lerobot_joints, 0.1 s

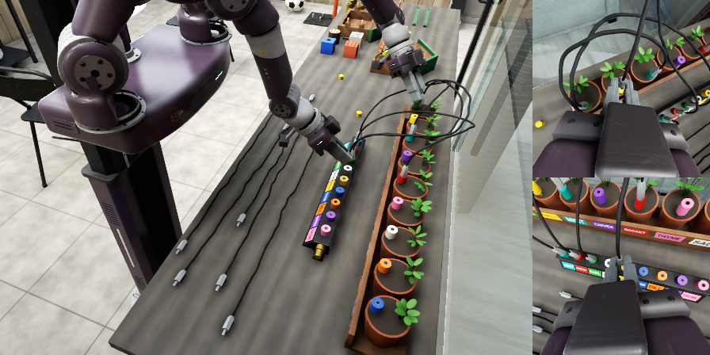R joints -43 33 61 68 33 -28 -15, 469 110 127, 65 25 -72, 38 -93 2, 13. L joints 34 62 21 55 65 45 -119, 611 392 172, 58 -39 -72, -57 -82 -1, 13. Torso joints 886. Base. Camera 558 -637 742, -27 67 -69, 93 37 0
{"right_j1.pos": -42.6, "right_j2.pos": 32.8, "right_j3.pos": 61.4, "right_j4.pos": 68.0, "right_j5.pos": 33.0, "right_j6.pos": -28.1, "right_j7.pos": -15.4, "right_grip.pos": 13, "left_j1.pos": 34.4, "left_j2.pos": 61.6, "left_j3.pos": 20.8, "left_j4.pos": 55.2, "left_j5.pos": 65.5, "left_j6.pos": 45.0, "left_j7.pos": -118.9, "left_grip.pos": 13, "t1.pos": 886.1, "forward.pos": 0.0, "left.pos": 0.0, "turn_left.pos": 0.0}

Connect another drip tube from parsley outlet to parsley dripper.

{"right_j1.pos": -42.8, "right_j2.pos": 37.1, "right_j3.pos": 62.9, "right_j4.pos": 64.0, "right_j5.pos": 30.6, "right_j6.pos": -30.8, "right_j7.pos": -11.5, "right_grip.pos": 0, "left_j1.pos": 34.8, "left_j2.pos": 63.4, "left_j3.pos": 21.4, "left_j4.pos": 53.8, "left_j5.pos": 67.8, "left_j6.pos": 45.6, "left_j7.pos": -120.3, "left_grip.pos": 0, "t1.pos": 886.3, "forward.pos": 0.0, "left.pos": 0.1, "turn_left.pos": 0.0}
